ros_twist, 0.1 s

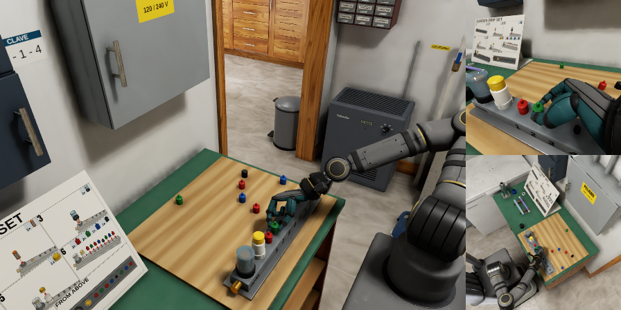R 401 29 896, -5 71 -71, 100 3 -3, 8, tips 14 25 104, 14 53 105, 6 38 52. Base. Camera 113 639 1579, 47 -68 -57, -83 -55 -2

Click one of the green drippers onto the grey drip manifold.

twist: {linear: {x: 0.000, y: 0.000, z: 0.000}, angular: {x: 0.00, y: 0.00, z: 0.00}}
gripper: {position: 0.000}
thumb: {thumb_x: 0.000, thumb_y: 0.000, thumb_z: 0.000}
index: {index_x: 0.000, index_y: 0.000, index_z: 0.000}
middle: {middle_x: 0.000, middle_y: 0.000, middle_z: 0.000}
cmd_vel: {linear: {x: 0.000, y: 0.000}, angular: {z: 0.00}}
